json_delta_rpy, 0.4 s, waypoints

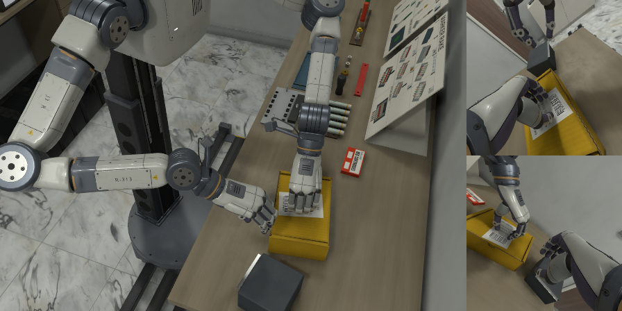R 486 -276 166, 27 10 -96, 90 32 29, 30, tips 15 24 124, 21 69 125, 4 69 125, -13 69 122, -27 72 109. L 525 -134 94, 0 0 -100, -33 95 0, 32, tips 15 -23 124, 21 -70 125, 4 -70 125, -13 -71 122, -27 -73 109. Base. Camera 720 -780 986, -34 58 -74, 86 51 0

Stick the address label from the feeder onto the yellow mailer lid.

{"right": {"position": {"x": 0.0, "y": 0.7, "z": 0.4}, "thumb": {"thumb_x": 0.1, "thumb_y": -0.1, "thumb_z": 0.0}, "index": {"index_x": 0.0, "index_y": 0.1, "index_z": 0.0}, "middle": {"middle_x": 0.0, "middle_y": 0.1, "middle_z": 0.0}, "ring": {"ring_x": 0.0, "ring_y": 0.1, "ring_z": 0.0}, "little": {"little_x": 0.0, "little_y": 0.2, "little_z": 0.0}}, "left": {"position": {"x": -22.0, "y": -6.0, "z": -6.0}, "rotation": {"roll": -0.1, "pitch": -0.1, "yaw": 0.4}, "grip": 0.34, "thumb": {"thumb_x": 0.2, "thumb_y": 0.7, "thumb_z": -0.1}, "index": {"index_x": 0.0, "index_y": -0.7, "index_z": 0.1}, "middle": {"middle_x": 0.0, "middle_y": -0.3, "middle_z": 0.2}, "little": {"little_x": -0.1, "little_y": 0.2, "little_z": 0.0}}, "base": {"forward": 0.0, "left": 0.1, "turn_left": 0.0}}
